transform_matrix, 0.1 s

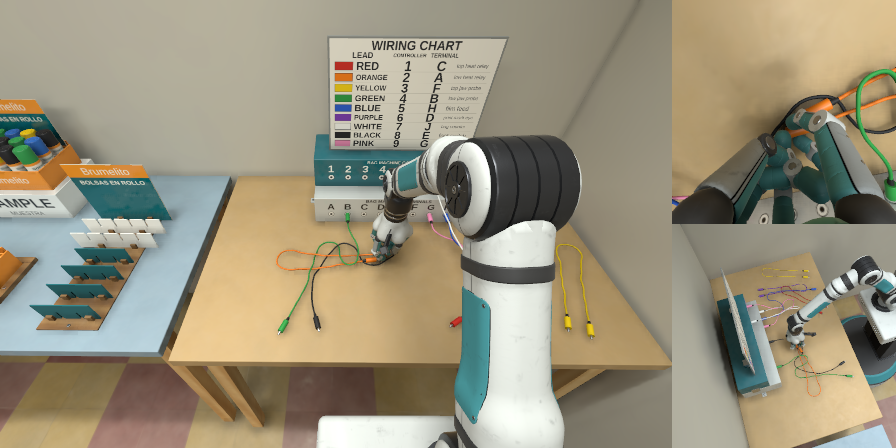R 599 37 864, 0 0 -100, 97 26 0, 20, tips 0 24 107, 18 -8 146, 11 17 145, 5 -9 127, 23 9 80. Base. Head 0 45. Camera 24 187 1557, 71 0 -71, 0 -100 0
matrix: -0.260 0.966 0.001 0.599 0.966 0.260 0.002 0.037 0.001 0.002 -1.000 0.864; gripper: 0.020; thumb: 0.000 0.024 0.107; index: 0.018 -0.008 0.146; middle: 0.011 0.017 0.145; ring: 0.005 -0.009 0.127; little: 0.023 0.009 0.080
base: 0.000 0.000 0.000
head: 0.001 0.785

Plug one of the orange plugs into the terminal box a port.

matrix: -0.260 0.966 0.002 0.597 0.966 0.260 0.002 0.037 0.001 0.002 -1.000 0.875; gripper: 0.027; thumb: 0.000 0.028 0.099; index: 0.016 -0.003 0.145; middle: 0.012 0.012 0.145; ring: 0.012 -0.016 0.115; little: 0.020 0.007 0.092
